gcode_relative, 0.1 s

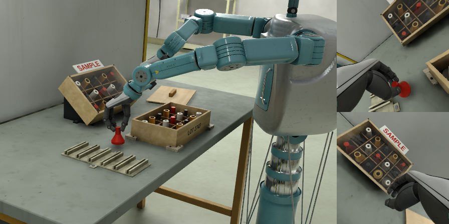R 591 -119 133, 0 -1 -100, 87 -50 0, 14, tips 14 32 125, 24 62 126, 6 62 125. L 685 245 72, -8 3 -100, -95 30 8, 12, tips 15 -33 124, 24 -59 126, 6 -60 125. Base. Camera 613 1779 628, -6 -95 -30, -100 4 8

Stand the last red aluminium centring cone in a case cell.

T1 G91 G1 X0.0 Y0.0 Z0.0 A0.0 B0.0 C0.0 S14.4
T2 G91 G1 X-11.5 Y-3.4 Z7.7 A0.1 B-0.1 C-3.5 S0.0
